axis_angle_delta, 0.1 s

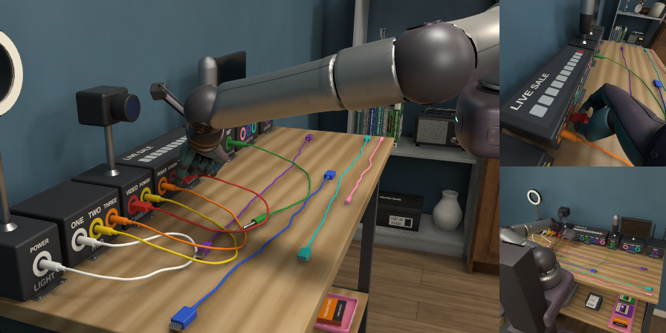R 646 142 848, 50 -2 -87, -3 -100 1, 6, tips 15 32 124, 15 61 126, 7 45 62, -10 43 55, -23 42 50. Base. Camera 184 998 1196, 33 -89 -32, -94 -35 0

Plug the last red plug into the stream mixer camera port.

position: 0.0 0.0 0.0; gripper: 0.0; thumb: 0.1 1.4 -0.4; index: 0.2 -1.5 -0.5; middle: 0.0 0.0 0.0; ring: 0.0 0.1 0.1; little: 0.0 0.0 0.0
